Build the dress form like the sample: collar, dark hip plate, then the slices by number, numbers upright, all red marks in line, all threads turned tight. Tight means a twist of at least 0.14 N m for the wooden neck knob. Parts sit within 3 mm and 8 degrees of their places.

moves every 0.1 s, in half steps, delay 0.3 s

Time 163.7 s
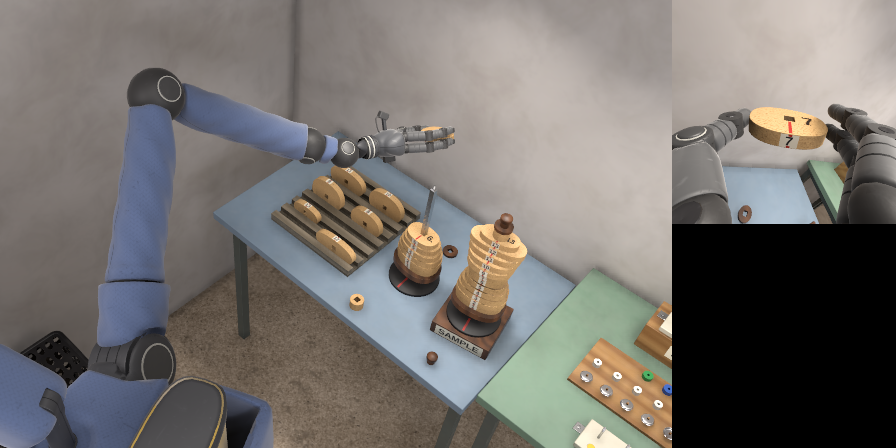C546 R587806626590504544541453422098t500446678i515568678m485565679e422736562

R488490388524480511500
R487494396522482511500e529490492
R487498418516486508500
R492496443511492504500
R496498473506496502500
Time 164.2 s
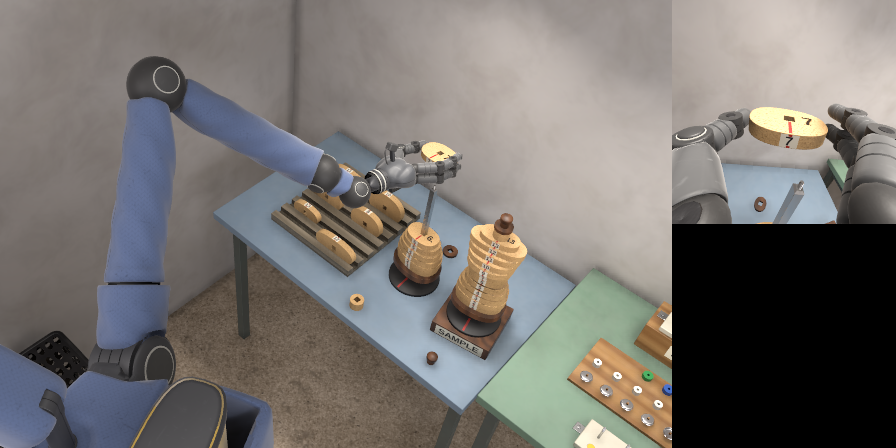C546 R585801598578502562561479424098t500446678i515568678m485565679e426724554

hold
hold
hold
R504514501498500499500
R504532506
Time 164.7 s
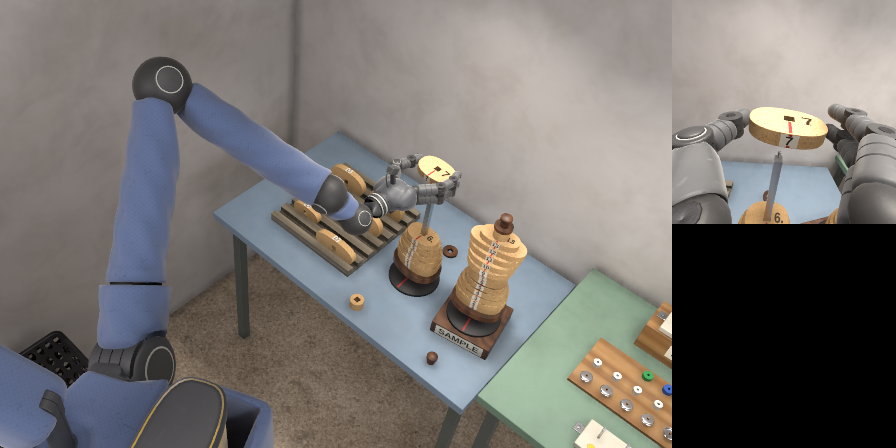C546 R582801586573499568568489427098t500446678i515568678m485565679e428725554

R505546508497500501500
R504548506497502501500
R502542501498502499500
R501534498e537504499
R501524498e530506501
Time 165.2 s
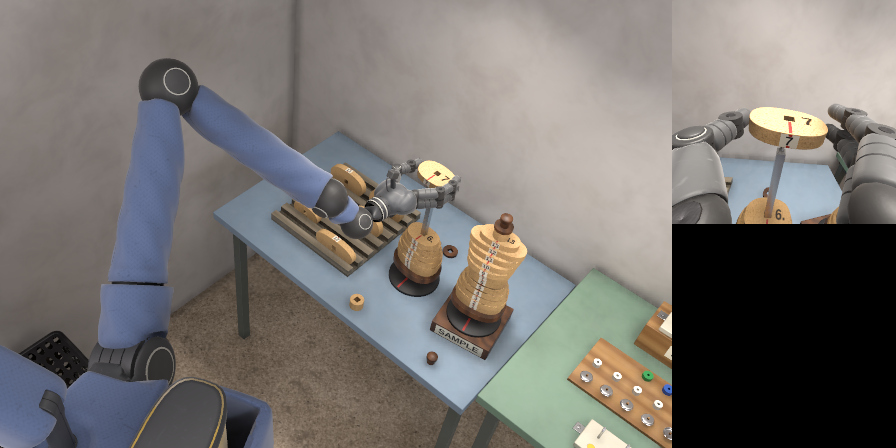C546 R583807587573501568568488427098t500446678i515568678m485565679e432726555

R499516497e523506502
R499506497e514504501
Re510504502
R501498498
hold
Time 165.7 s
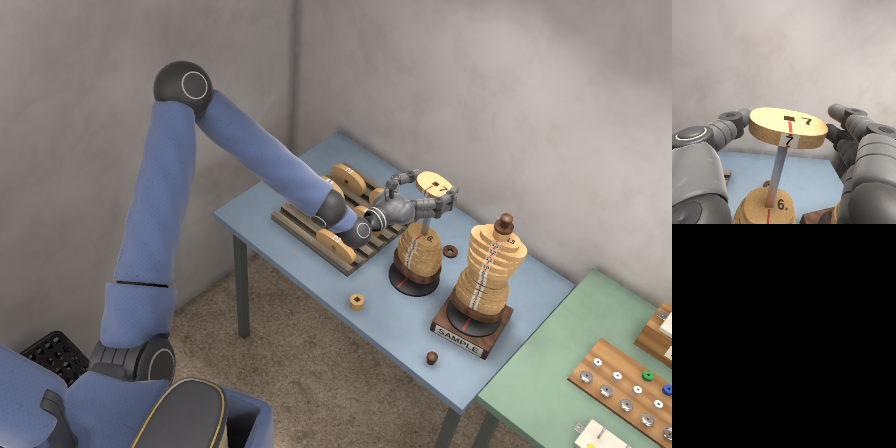C546 R583816588574501567567487427098t500446678i515568678m485565679e439727555

R501502498
R501522498
R501546498
R503574499e556548522
R503592499e552584542
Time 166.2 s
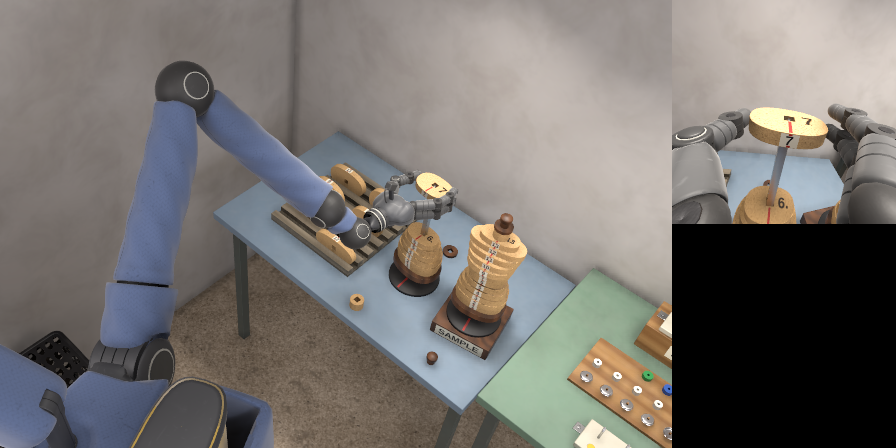C546 R583817588574501567567487427098t500446678i515568678m485565679e439727555

R502602501e551606552
R501600498e552612548
R503594499e564600534
R503584499
R501564498
